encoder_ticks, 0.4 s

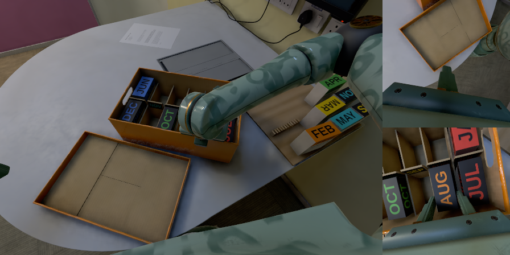R joints 95 25 -108 126 93 -109 164, 410 -103 98, 33 -15 -93, -41 -91 0, 51. L joints 98 88 -82 131 141 -106 4, 339 325 224, -8 -24 -97, -95 -27 14, 0. Torso joints 271. Base. Head -11 57. Camera 162 -14 542, 53 -11 -84, -20 -98 0
3133,2336,821,3481,3103,803,3918,51,3159,3046,1119,3539,3648,838,2095,0,271,0,0,2048,1918,2700

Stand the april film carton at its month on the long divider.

3161,2337,830,3492,3137,796,3922,60,3159,3046,1119,3539,3648,838,2095,0,271,0,0,2048,1918,2700
